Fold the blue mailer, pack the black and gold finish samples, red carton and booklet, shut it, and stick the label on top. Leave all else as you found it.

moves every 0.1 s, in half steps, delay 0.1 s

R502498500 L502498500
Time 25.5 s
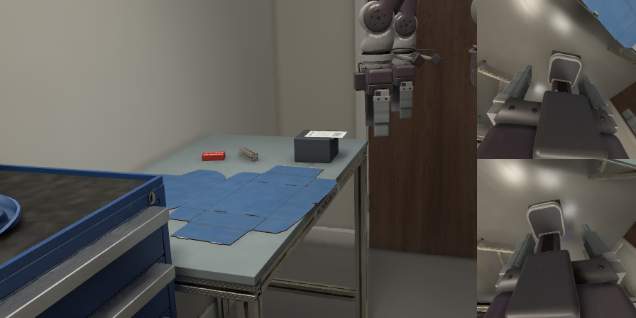C516 R601585643501600500502500600094e618461644 L567577561499600500503500600094e610464558

R502492500 L502492500
R502480500e500482500 L502478500e500482500
R502466500e498466500 L502464500e498466500
R502458500e496460500 L502458500e498460500
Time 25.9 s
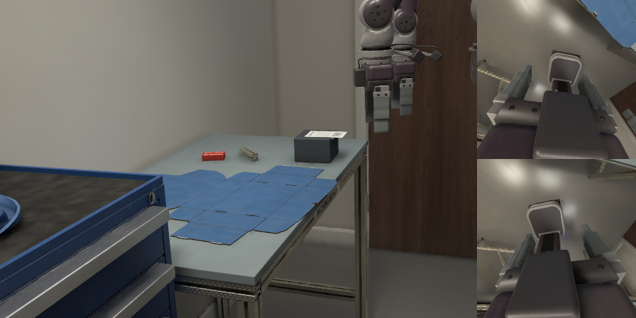C516 R601581643501600500502500600094e619456644 L567572561499600500503500600094e610459558

R502462500e494464500 L502464500e496464500
R502476500e496476500 L502476500e496476500
hold
hold
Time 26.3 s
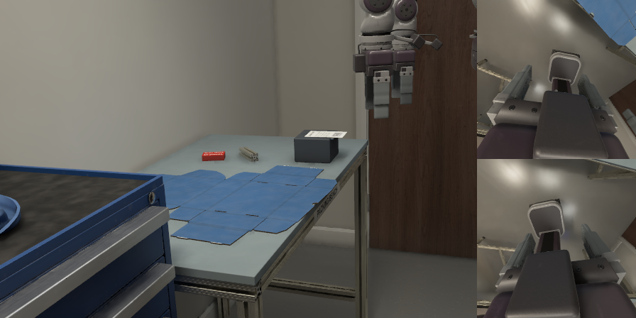C516 R601576643501600500502500600094e618451644 L567568561500600500503500600094e610454558

hold
hold
R510508492500478500500 L498512518
R518520482500456500460 L492528538
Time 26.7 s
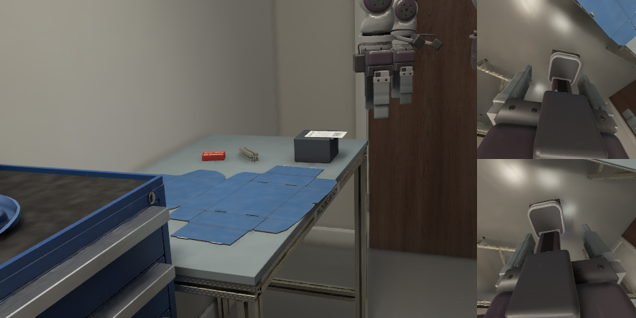C516 R602577642501600500496500600094e618452644 L566569563500600500503500600094e609455559

R524530474500438500460 L488540552
R528536470500428500460 L484544562
R530538468500424502460e476532464 L484548566
R530536468500422502460e472532460 L486548566
